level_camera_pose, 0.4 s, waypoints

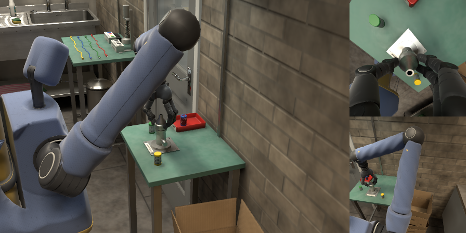R -54 790 1582, 4 100 -3, 90 -5 -44, 41, tips 0 -32 175, 15 31 178, -15 31 177. Camera 1789, 0 43 90, 100 -1 0
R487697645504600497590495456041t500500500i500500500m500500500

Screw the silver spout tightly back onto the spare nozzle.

R487698646501600494527494404026t500538484i500467487m500467488
